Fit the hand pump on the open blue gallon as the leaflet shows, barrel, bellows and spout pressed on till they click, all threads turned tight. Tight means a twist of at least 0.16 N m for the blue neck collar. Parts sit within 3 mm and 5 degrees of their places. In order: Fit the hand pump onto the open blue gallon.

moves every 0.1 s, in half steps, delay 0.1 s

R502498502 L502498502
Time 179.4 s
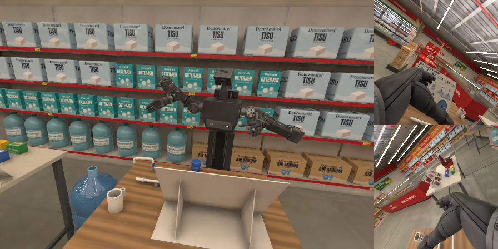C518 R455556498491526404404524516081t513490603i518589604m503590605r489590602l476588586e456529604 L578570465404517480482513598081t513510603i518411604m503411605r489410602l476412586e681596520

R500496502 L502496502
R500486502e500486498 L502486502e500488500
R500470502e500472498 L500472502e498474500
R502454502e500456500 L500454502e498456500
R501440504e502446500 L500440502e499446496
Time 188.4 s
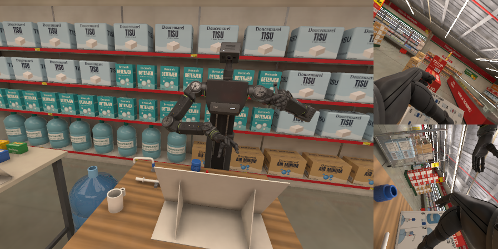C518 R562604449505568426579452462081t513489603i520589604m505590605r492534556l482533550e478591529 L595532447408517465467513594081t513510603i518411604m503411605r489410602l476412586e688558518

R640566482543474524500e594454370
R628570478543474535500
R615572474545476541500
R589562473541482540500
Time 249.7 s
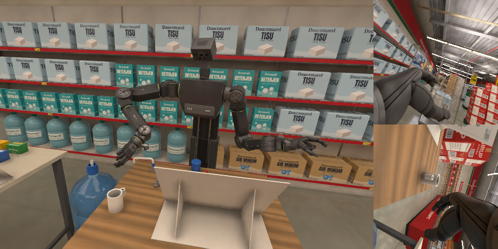C518 R419614441420557481525503403041t512512605i520566606m505566606r492534555l482533550e405546518 L647577422561517423426548452060t513497605i520424605m506424606r492466555l483468550e597608515

R561476499542474506500
R589468497554462506500
R613462498562450505500e528436435
R634456497562440503500
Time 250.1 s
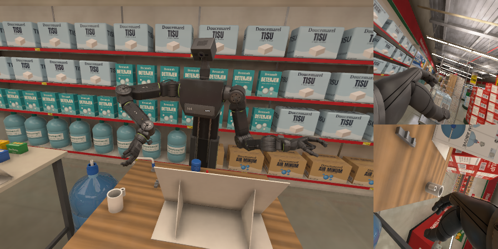C518 R429611440421559483538524411041t512512605i520566606m505566606r492534555l482533550e406542514 L647577422561517423426548452060t513497605i520424605m506424606r492466555l483468550e597608515

R646454499559436500500
R651458504551434495500
R653460506546434493500
R654466508538436487500e556454435
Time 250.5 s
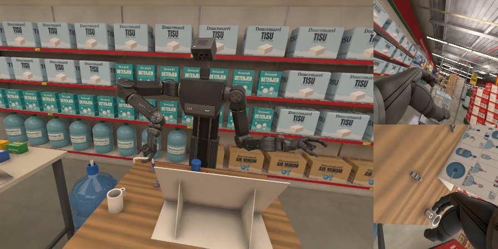C518 R452605440428565475564549441041t512512605i520566605m505566606r492534555l482533550e412532502 L647577422561517423426548452060t513497605i520424605m506424606r492466555l483468550e597608515

R654470512534438487500
R653478516531440482500
R653482520527442480500
R652488524524444475500
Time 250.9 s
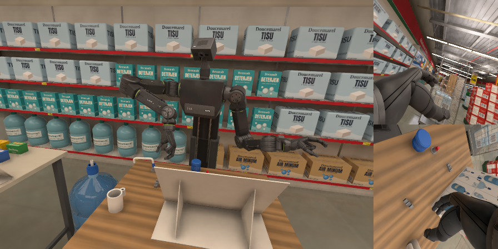C518 R480600441445576466584551480041t512512605i520566605m505566606r492534555l482533550e424525490 L647577422561517423426548452060t513497605i520424605m506424606r492466555l483468550e597608515

R652494528522444473500
R651502534520444471500e557522454
R648510538521444467500e559534456
R643520543520442462500
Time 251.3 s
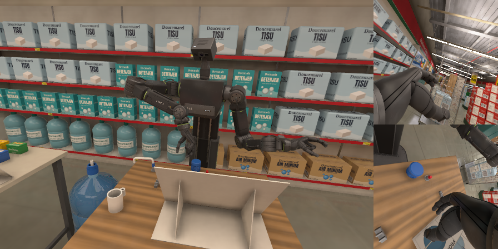C518 R505601446469587463591539514041t512512605i520566605m505566606r492534555l482533550e433527482 L647577422561517423426548452060t513497605i520424605m506424606r492466555l483468550e597607515

R636532550518440458500
R619552556515440456500
R598568561513440453500
R568576560508448459500
